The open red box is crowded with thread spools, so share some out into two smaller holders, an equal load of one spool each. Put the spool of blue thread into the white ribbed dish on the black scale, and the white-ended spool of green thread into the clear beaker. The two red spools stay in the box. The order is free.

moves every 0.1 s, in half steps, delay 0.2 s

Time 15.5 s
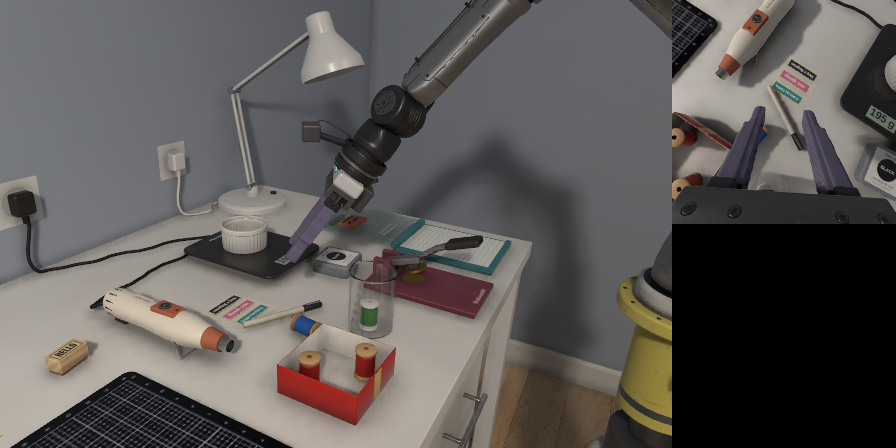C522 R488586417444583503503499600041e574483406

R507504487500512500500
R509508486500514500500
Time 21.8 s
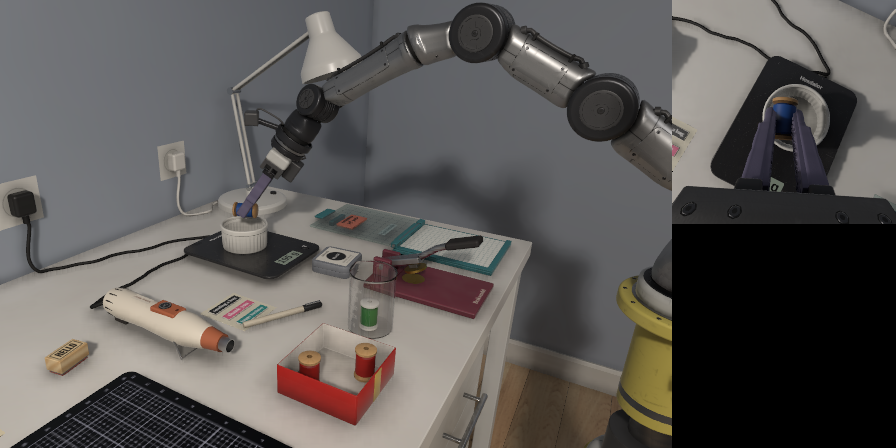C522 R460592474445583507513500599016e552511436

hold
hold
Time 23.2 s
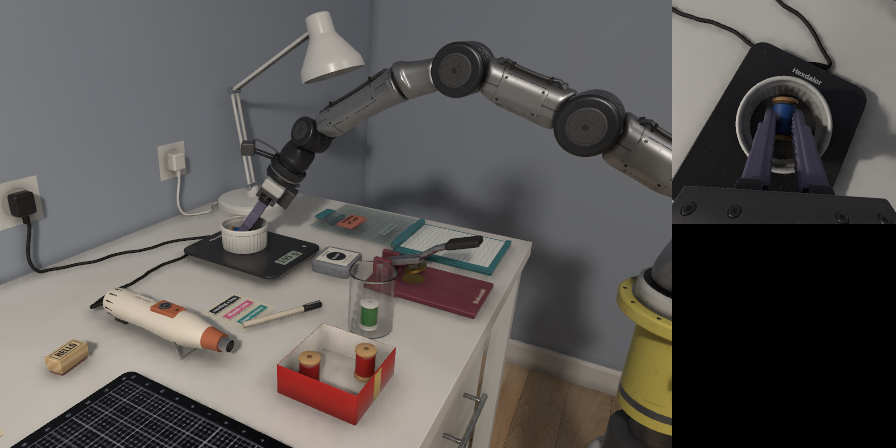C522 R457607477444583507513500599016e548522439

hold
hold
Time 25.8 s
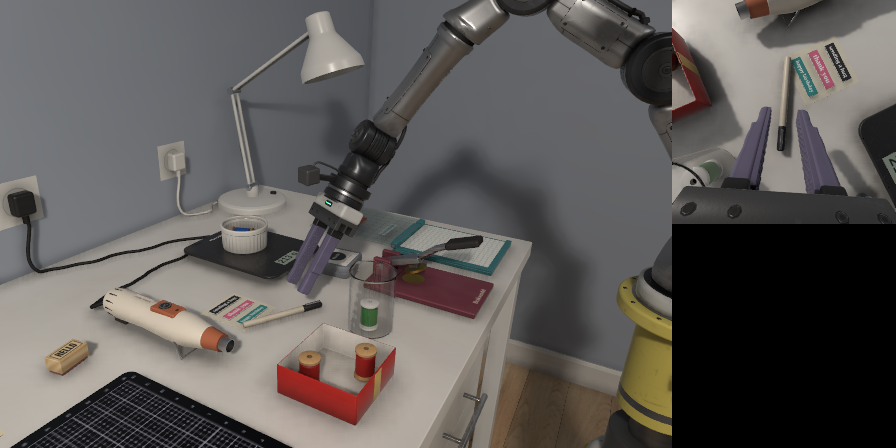C522 R489604422456586473449500586028e561494421

R488524495
R486532491
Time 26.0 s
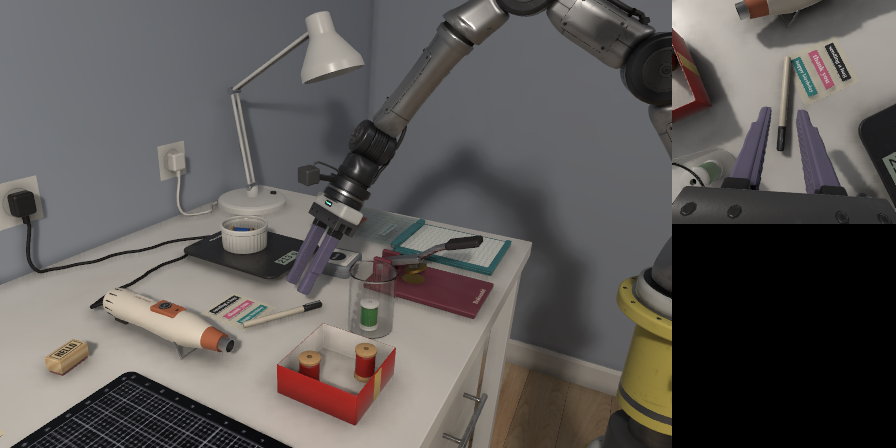C522 R489604422456586473449500586028e561494421

R485532492
R485528492
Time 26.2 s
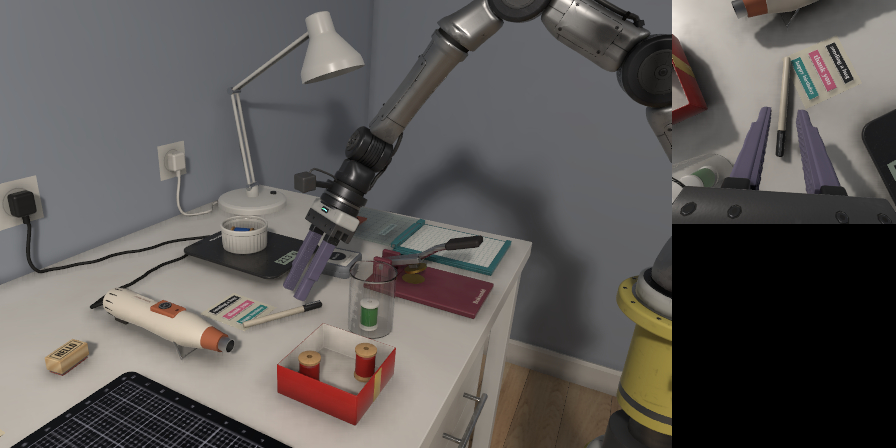C522 R488607421456586473449500586028e559496421

R489526492
R490518494
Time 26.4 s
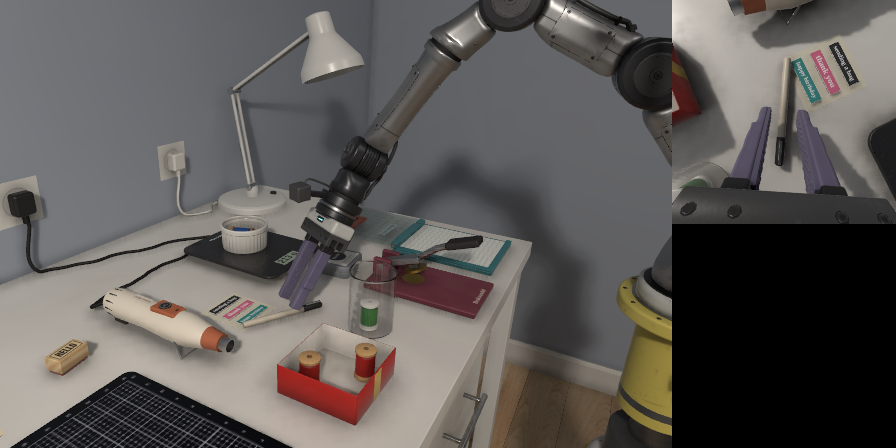C522 R486610420456586473449501586028e557499421

R494512497
hold
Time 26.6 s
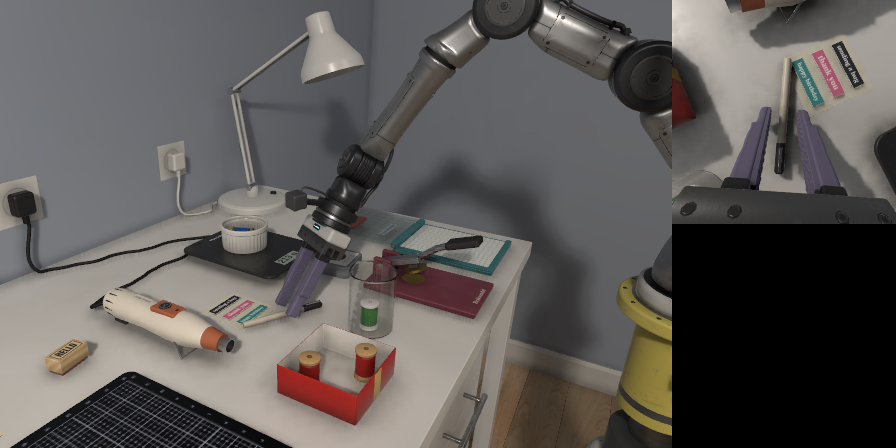C522 R485613420456586473449500586028e555501420

hold
R500500500501500502481
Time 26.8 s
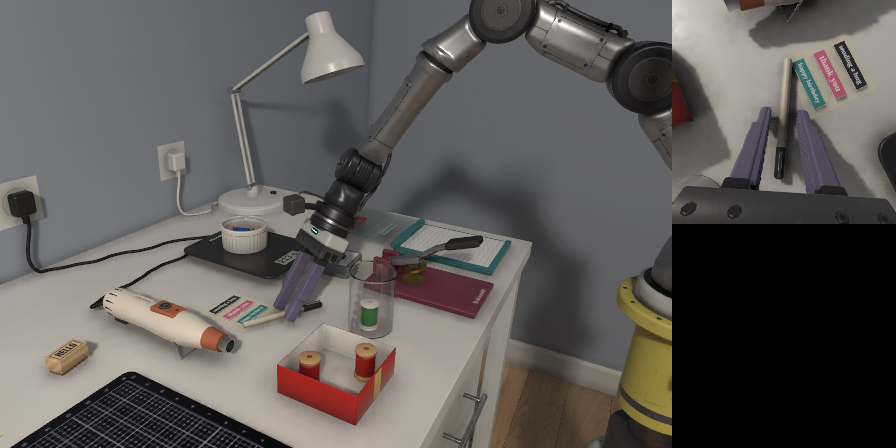C522 R484614419456586473449500586028e554503420

hold
R500500500500500500500
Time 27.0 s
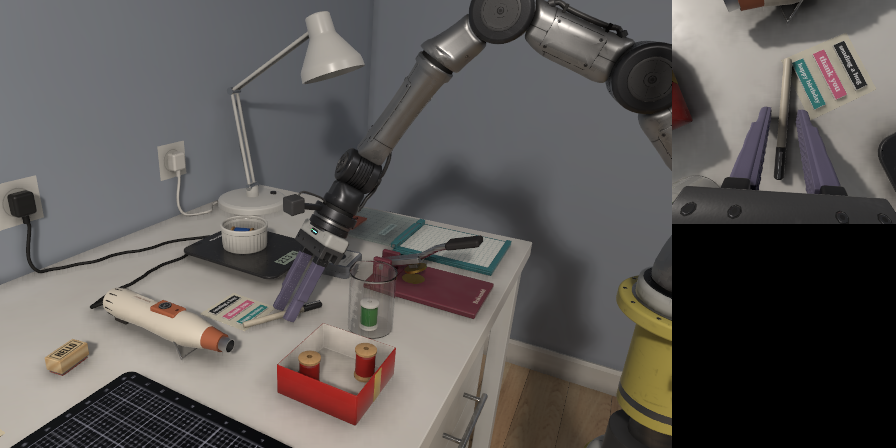C522 R484614419456586473449500586026e554503420

R500500500500500500497
hold
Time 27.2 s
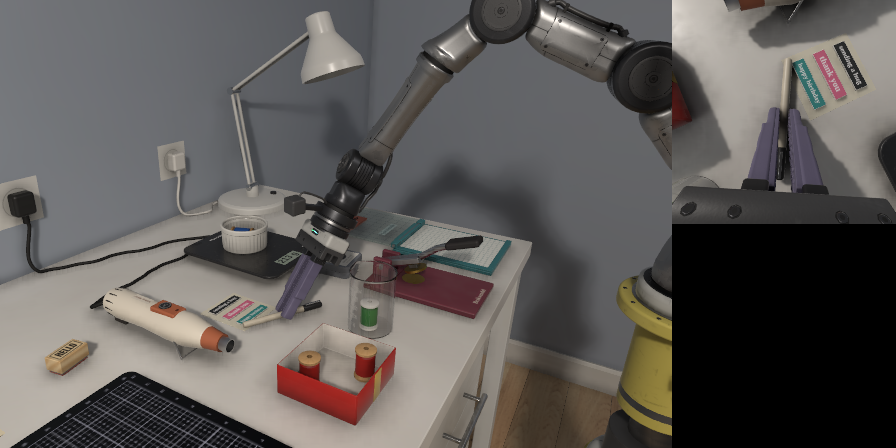C522 R484614419455586474449500586009e554503420

hold
hold
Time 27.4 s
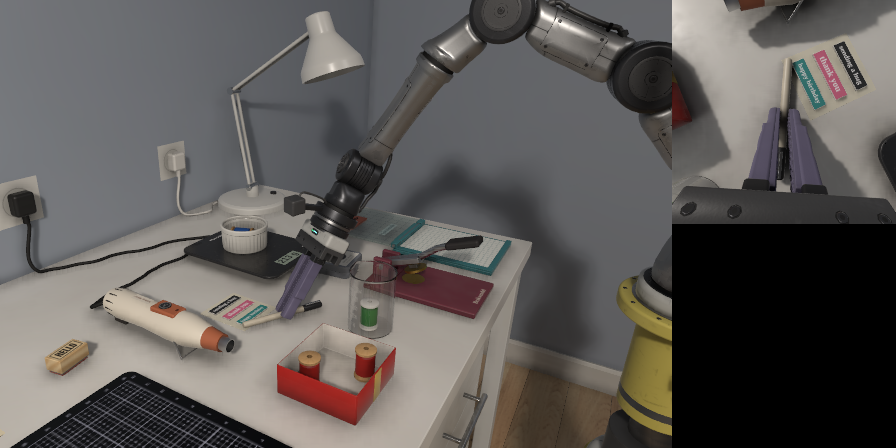C522 R484614419455586474449500586009e554503420

hold
R500494500499492498500
R501488497499484498500
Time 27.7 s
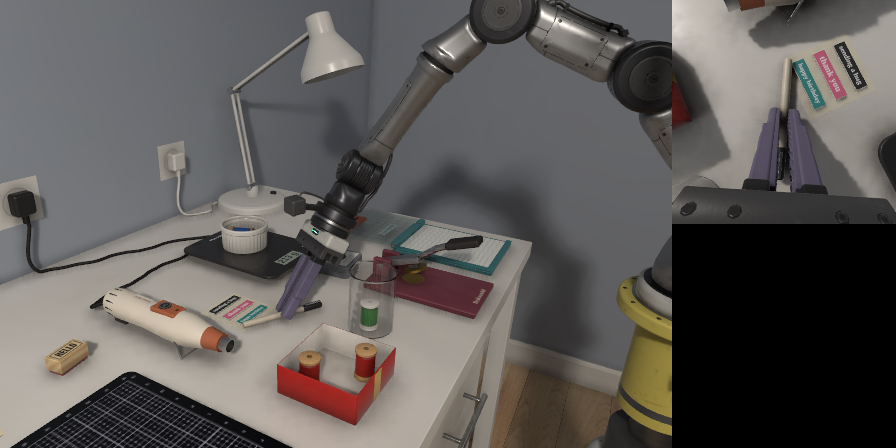C522 R484614419455586474449500586009e554503420

R506486495500474500500
R511490492500468500500
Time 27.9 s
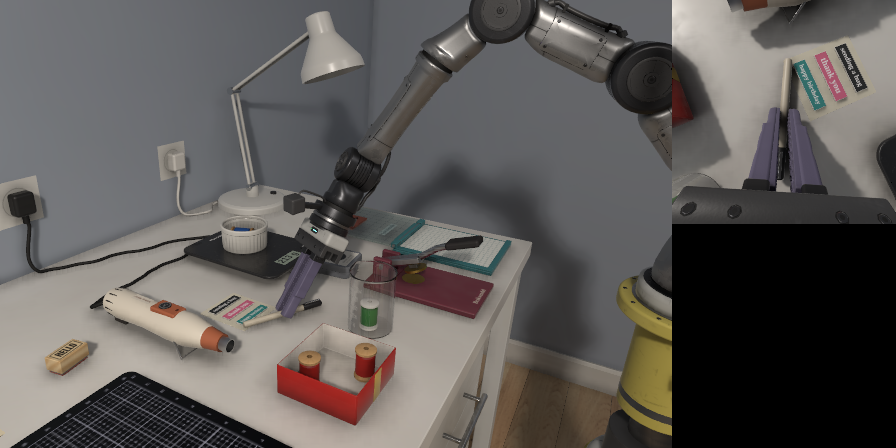C522 R484613419457586472445500584009e554503421

R516496492500466500500
R516498492500468500500
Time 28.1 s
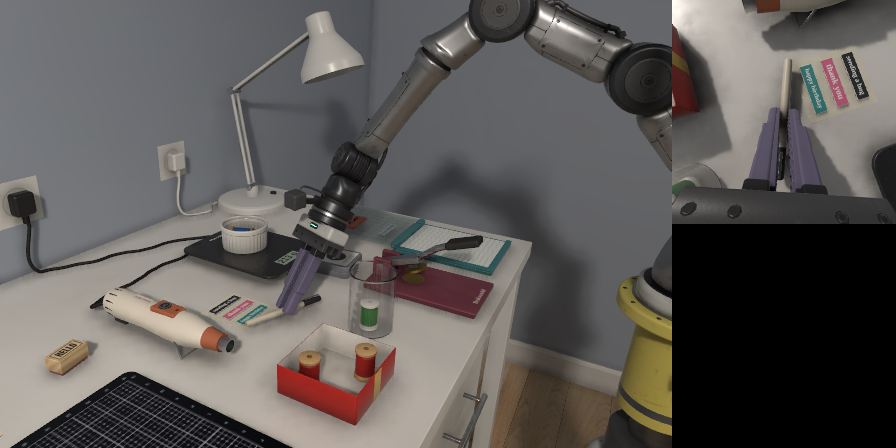C522 R485612418460586467437500577009e554502421

R516500492500468500500
R515504490500466500500
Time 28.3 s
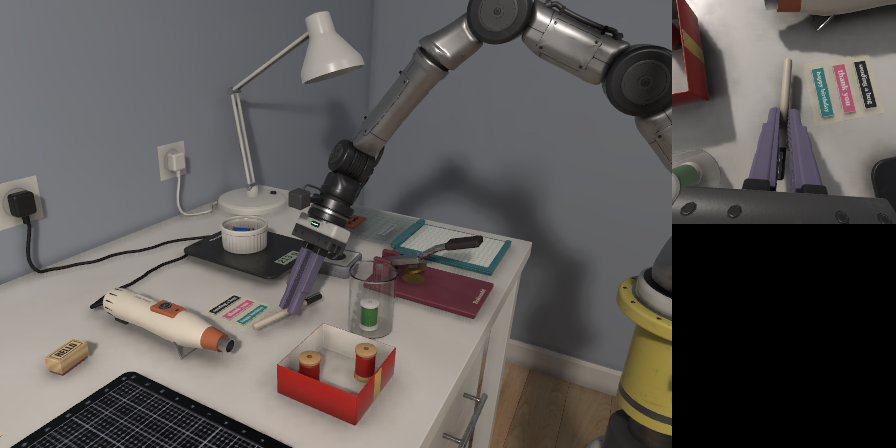C522 R487611418465586463427500569009e554503423

R513508491500466500500
R511510494500468500500
